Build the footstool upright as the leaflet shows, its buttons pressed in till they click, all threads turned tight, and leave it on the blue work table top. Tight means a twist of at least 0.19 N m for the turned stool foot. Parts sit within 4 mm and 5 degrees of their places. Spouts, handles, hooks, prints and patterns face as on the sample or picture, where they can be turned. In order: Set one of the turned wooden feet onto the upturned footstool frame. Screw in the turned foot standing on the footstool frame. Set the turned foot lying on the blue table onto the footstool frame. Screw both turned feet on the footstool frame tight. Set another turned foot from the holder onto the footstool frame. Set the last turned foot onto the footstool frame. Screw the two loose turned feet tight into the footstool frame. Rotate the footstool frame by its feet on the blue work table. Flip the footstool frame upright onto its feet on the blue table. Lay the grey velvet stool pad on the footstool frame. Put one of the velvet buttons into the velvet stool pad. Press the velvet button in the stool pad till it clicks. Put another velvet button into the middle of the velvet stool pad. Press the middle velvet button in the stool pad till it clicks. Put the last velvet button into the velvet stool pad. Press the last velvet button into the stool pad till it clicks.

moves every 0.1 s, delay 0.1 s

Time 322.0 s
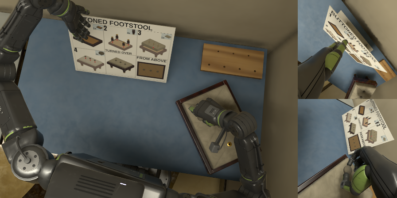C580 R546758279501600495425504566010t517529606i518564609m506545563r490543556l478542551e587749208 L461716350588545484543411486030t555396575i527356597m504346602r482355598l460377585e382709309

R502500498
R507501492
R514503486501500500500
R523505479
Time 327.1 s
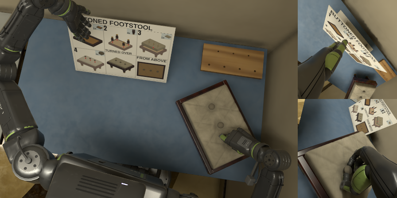C580 R577775254500600500424500565010t517529607i518564608m506545563r490543556l478542551e578751174 L462716350588545484543411486030t555396575i527356597m504346602r482355598l460377585e383709309

hold
hold
hold
hold
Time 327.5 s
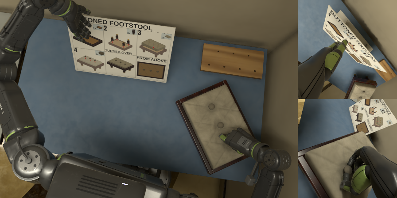C580 R577775254500600500424500565010t517529607i518564608m506545563r490543556l478542551e578751174 L462716351588545484543411486030t555396575i527356597m504346602r482355598l460377585e383709309

Rt500503498i501495498
Rt500501500i500499500
R500499499t500498500i500502500
Rt499495502i499504500
Rt499494501i499506500m500499502r500499502l500499501
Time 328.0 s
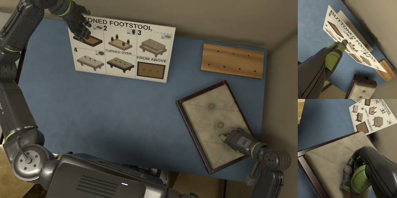C580 R577775254500600500424500565011t517529607i518564608m506545563r490543556l478542551e578751174 L462716350588545484543411486030t555396575i527356597m504346602r482355598l460377585e383709309

Rt500496500m500499506r500499504l500498504
Rl501497504
Rt501499499m500500506r500499506l501499505
Rt500500499i500501500m500500506
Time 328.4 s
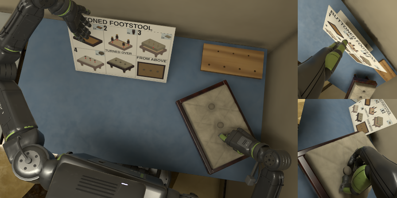C580 R577775254500600500424500565018t517523607i517569608m506544567r490542559l478540554e578751174 L462716351588545484543411486030t555396575i527356597m504346602r482355598l460377585e383709309

Rr500499505l500500503
R500498500m500500503r500500502l500499502
R501496501r500500502l500500502
R502494501t501505500i501495500m500500501
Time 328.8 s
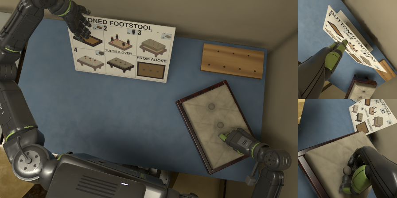C580 R577775254500600500424500565018t517523606i517570608m506544573r490540565l478539558e578751174 L462716350588545484543411486030t555396575i527356597m504346602r482355598l460377585e383709309

R501494500
R500495500i500495500
Rt500502500i500495500
R499498499i500495500
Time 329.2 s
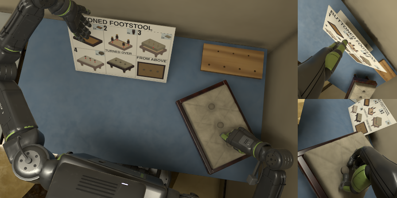C580 R578773255500600500424500565012t518528606i518566608m506544574r490541566l478539559e579750175 L462716351588545484543411486030t555396575i527356597m504346602r482355598l460377585e383709309

Rt500502500i501495500
Rt500503500i501495500
R500500499t500504500i501495500
R500501499t500504500i500495500
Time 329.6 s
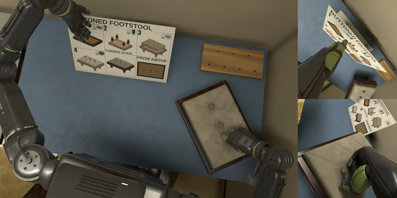C580 R578773255500600500424500565007t517530606i518560608m506544574r490541566l478539559e579750175 L462716350588545484543411486030t555396575i527356597m504346602r482355598l460377585e383709309

Rt500504500i500495500
R499501499t500503500i500495500
R499501499t500503500i501495500
R499501499t500503500
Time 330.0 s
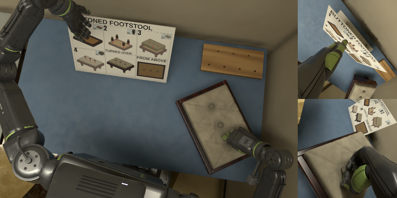C580 R578774255500600500424500565000t517535607i519554608m506544574r490541566l478539559e579750175 L462716351588545484543411486030t555396575i527356597m504346602r482355598l460377585e383709309

Rt500501499i500498499
Rt501505497i501495497m500500497r500500498l501500498
Rt501509495i501492495r500500497
Rm500500497l501500497
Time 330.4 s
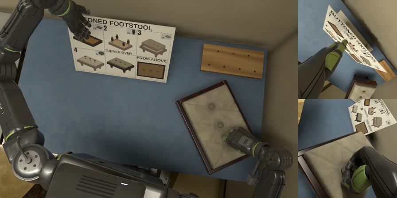C580 R577774255500600500424500565000t518537606i520550607m506544574r490541565l478539559e579750175 L462716351588545484543411486030t555396575i527356597m504346602r482355598l460377585e383709309

Rt501509496i501493496m500500497r500500497
Ri500494496m500500497r500500497l500500498
R500501500m500500497l500500498
R500503500m500500497r500500497l500501498
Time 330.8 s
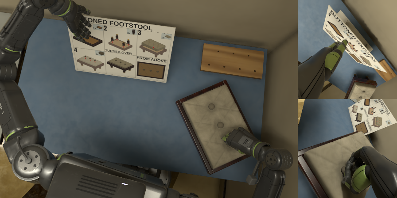C580 R577774255500600500424500565000t517539605i520549606m507544569r490541562l479540556e579750175 L462716350588545484543411486030t555396575i527356597m504346602r482355598l460377585e383709309

R500505499m500500497l500501498
R500505499t501507497i501494497m500500497r500501497l500501498
R500506500t501509496i501493496m500500497l500501498
Rm500500497r499501498l500501498
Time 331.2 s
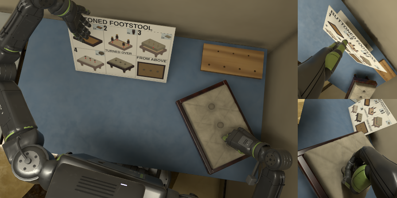C580 R577774255500600501424500565000t517539605i520549606m507544566r491541559l479541553e578750175 L462716350588545484543411486030t555396575i527356597m504346602r482355598l460377585e383709309

R500506498m500501498r499501498
hold
Rt501508497r500501499
Rr500501499
hold
R500500499500500500500
hold
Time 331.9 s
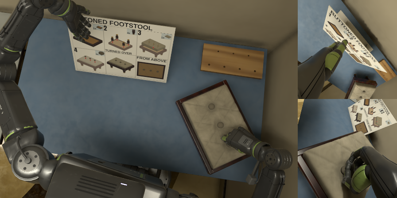C580 R578774255500600500424500565000t517539605i521549606m507545563r490543556l478542551e578750175 L462716351588545484543411486030t555396575i527356597m504346602r482355598l460377585e383709309

R500500499
hold
R499499499
hold
Rt501508496
Ri500494496
Rt501507496
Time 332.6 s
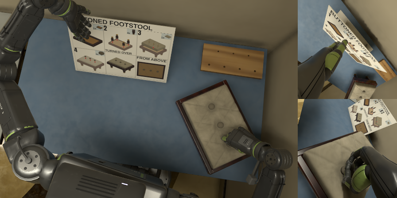C580 R578774255500600500424500565000t517540605i521549607m507545563r490543556l478542551e578750175 L462716350588545484543411486030t555396575i527356597m504346602r482355598l460377585e383709309

Rt501500499i500500498m500500502r500499502l500499501
Rt499489501i498513501m500498507r500498506l500499503
Rt499482501i497523502m500499507l501498507
Rt499483502i497522502m500500506
Rt499489502i497514501m500501506r500500502
Rt500496500r500500502l500500502
